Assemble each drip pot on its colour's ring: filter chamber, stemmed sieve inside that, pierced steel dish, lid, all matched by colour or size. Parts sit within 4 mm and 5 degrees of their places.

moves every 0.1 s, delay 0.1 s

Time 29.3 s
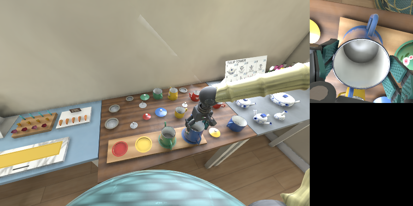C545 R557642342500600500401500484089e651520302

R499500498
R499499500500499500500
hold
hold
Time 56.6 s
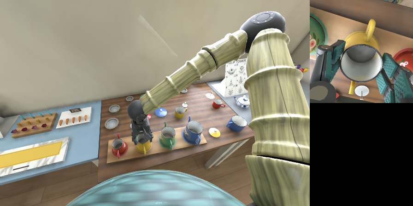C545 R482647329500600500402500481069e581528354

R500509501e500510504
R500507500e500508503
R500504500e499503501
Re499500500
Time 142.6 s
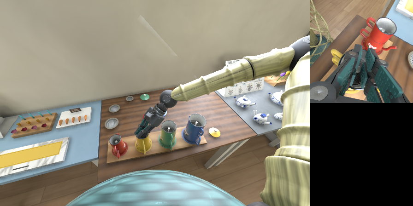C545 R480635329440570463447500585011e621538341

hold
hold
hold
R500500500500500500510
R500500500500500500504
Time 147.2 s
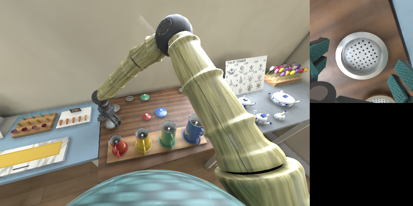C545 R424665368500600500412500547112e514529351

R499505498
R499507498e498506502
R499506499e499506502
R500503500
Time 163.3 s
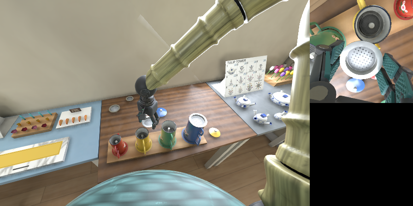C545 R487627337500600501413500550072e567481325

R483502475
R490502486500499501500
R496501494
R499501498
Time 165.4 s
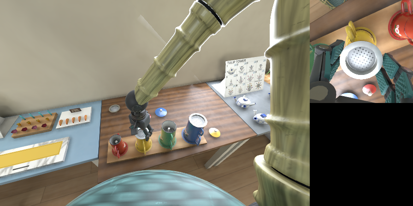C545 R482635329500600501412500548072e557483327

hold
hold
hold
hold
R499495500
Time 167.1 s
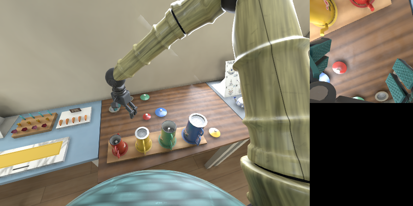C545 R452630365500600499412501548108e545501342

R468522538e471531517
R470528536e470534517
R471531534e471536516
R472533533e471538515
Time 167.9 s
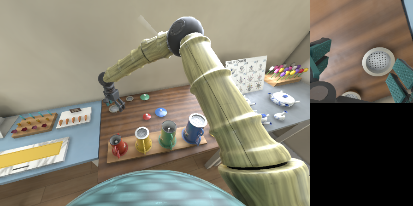C545 R427656395500600498412501548108e520535356

R481524523
R488515514
R494507507
hold
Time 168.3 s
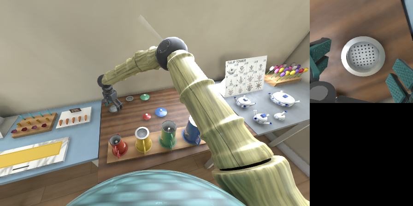C545 R421664403500600499412501548108e514545356

R500500500501499500500
hold
R500500500
hold
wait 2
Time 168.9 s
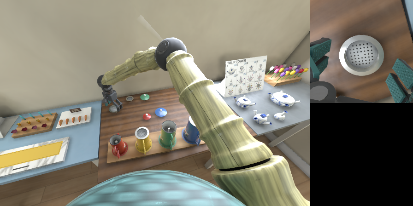C545 R421664403500600500412500547108e514545356

R500500500
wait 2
R500502499500500500494
R500504499
R500506499500501500500
R500508499
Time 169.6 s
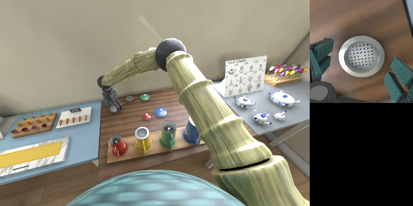C545 R421665403500600500412500548102e513546357

R499507499
R499505500
R500502500
hold
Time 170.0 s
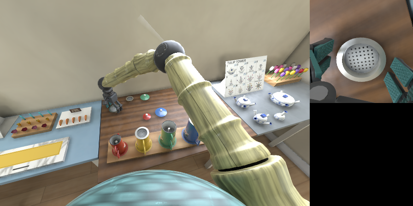C545 R421668402500600500412500548102e513548357

R500499500501500500460
R500499500500500500460
R500500500500500500460
R500500500500500500460
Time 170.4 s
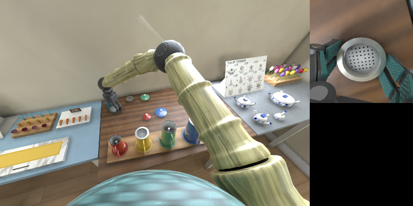C545 R421667402500600500412500548081e513547357

R500501500500500500490
R500501500500500501490
R500501500500500500490
R500501500500500500500
hold
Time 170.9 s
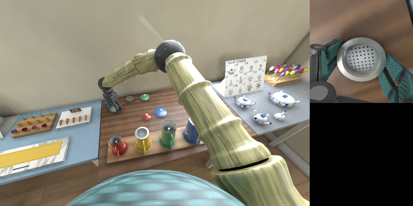C545 R421667402500600500412500548081e512547357

hold
hold
R500498499
R501493498
R506481496
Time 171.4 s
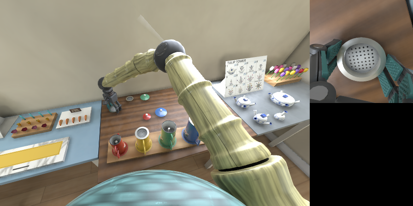C545 R421666402500600500412500548081e513546356

R513470492e518473498
R521462487e526464497
R527460481e531460495
R531460478
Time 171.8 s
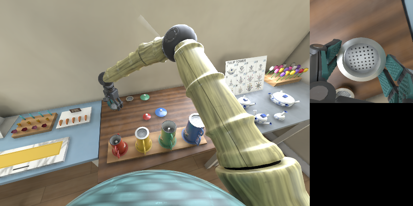C545 R429651396499600501412499548081e523531355

R534462477
R535463476
R535464476
R535465476e538467486
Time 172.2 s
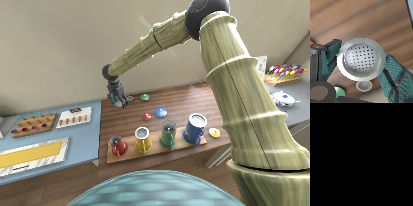C545 R444635386499600501412499548081e539512349

R537468475e540470485
R540477473e539473484
R543485471e538476484
R544493470e537479484
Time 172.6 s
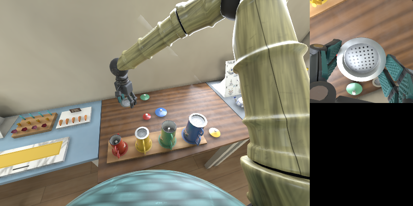C545 R462624374499600501412499548081e556499341

R544498469e536483485
R545500469
R545500470
R545500470
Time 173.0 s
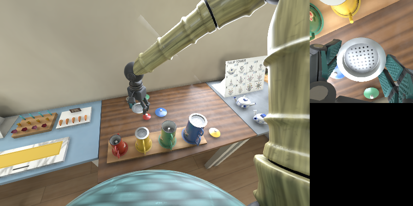C545 R481624360499600501412499548081e572491333

R544500469
R544500470e537491480
R544500470e539493480
R544500471
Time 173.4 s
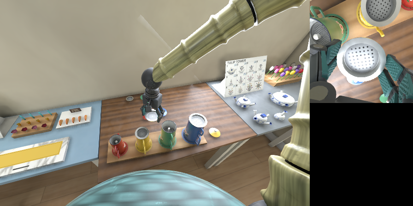C545 R500624347499600501412499548081e588486324

R541500472
R533502476
R525503483
R515502490
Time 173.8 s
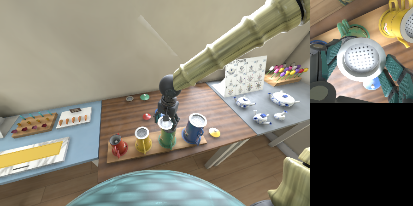C545 R515625336499600501412499548081e600484315

R507501496
R502500498
hold
hold
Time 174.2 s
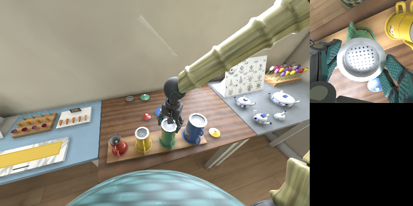C545 R517625335500600500412500548081e601483314

hold
R501502503
R501505506
R501511505e499507509
R500514502
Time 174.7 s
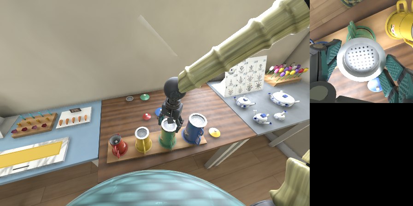C545 R518626337500600500412500548081e601485316

R500512500
R499507500
hold
hold
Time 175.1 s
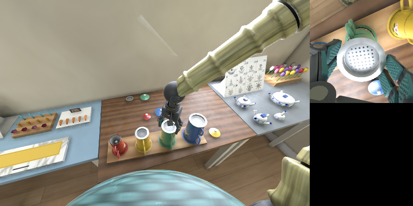C545 R518631337500600500412500548081e599486319

hold
R500500500500500500515
hold
hold
hold
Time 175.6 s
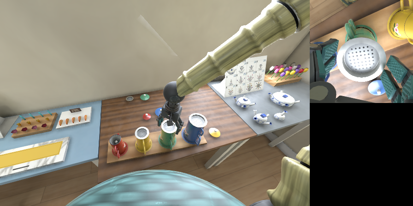C545 R518631337500600500412500548096e599486319

hold
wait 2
R499496500
R499491501
R496487505
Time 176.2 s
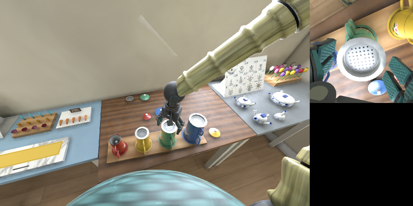C545 R518630337500600500412500548096e600486317

R491486510500500500492
R484490520
R478497529
R472500535e481512522
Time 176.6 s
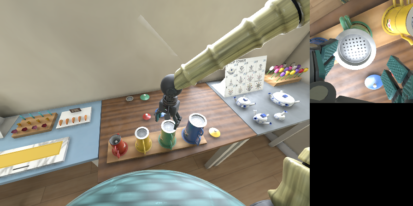C545 R512625344500600500412500548088e596486320

R469501539
R468501541
R468503541
R468508540
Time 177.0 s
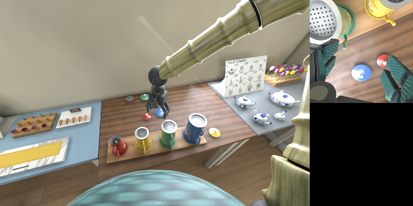C545 R499625361500600500412500548088e585493331

R469513540e472522526
R469518540
R470521539
R470523538
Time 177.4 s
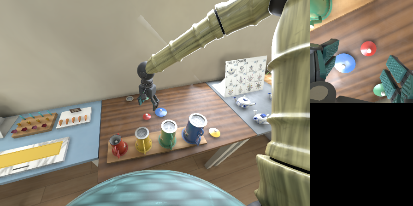C545 R485632379500600499412501548088e572503343

R470523538
R471523538e471531521
R471523538e472534520
R470523538e470534518
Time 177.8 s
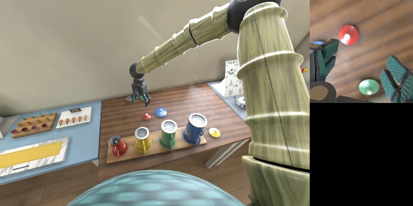C545 R473642396500600499412501548088e559518352

R470523538e469535516
R470523538
R471523538
R471522538
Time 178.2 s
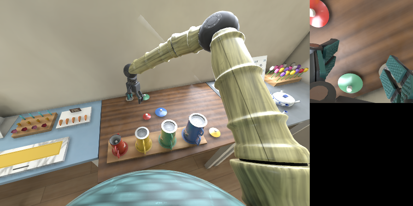C545 R460652413500600499412501548088e545534359

R472521537
R476518530
R482514523
R490508514
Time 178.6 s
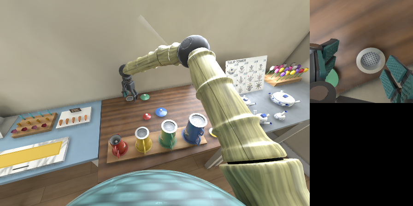C545 R449660426499600500413499549088e534545361

R500501501498500499500
hold
hold
hold
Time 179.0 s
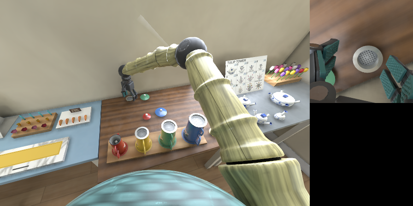C545 R449660426500600499413500549088e533546361

hold
R500500500500501500500
R499500499500502500500
R500499499500505500500
